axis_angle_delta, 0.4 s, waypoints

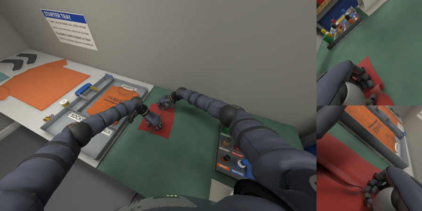R 649 -121 13, 1 2 -100, 52 85 2, 5, tips 17 45 118, 21 62 123, 4 69 124, -13 68 122, -28 70 109. L 494 -28 13, 0 -1 -100, 52 85 -1, 17, tips 16 -32 121, 21 -61 122, 4 -66 123, -13 -68 122, -28 -70 109. Base. Head -8 50. Camera 126 -8 687, 64 -9 -77, -14 -99 0

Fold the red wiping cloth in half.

right position: -0.2 -0.4 -0.7; rotation: -0.35 0.93 -0.11 0.5; gripper: 1.7; thumb: -0.2 -1.2 0.5; index: 0.0 0.2 0.1; middle: 0.0 -0.4 0.1; ring: 0.0 -0.6 0.0; little: 0.0 -0.6 0.0
left position: -0.1 -0.2 -0.4; rotation: -0.45 0.87 -0.19 0.4; gripper: 0.8; thumb: 0.0 -0.3 0.1; index: 0.0 0.4 0.1; middle: 0.0 0.8 0.1; ring: 0.0 1.1 0.0; little: 0.0 1.1 0.0
base: 0.0 0.0 0.0
head: 0.1 0.0
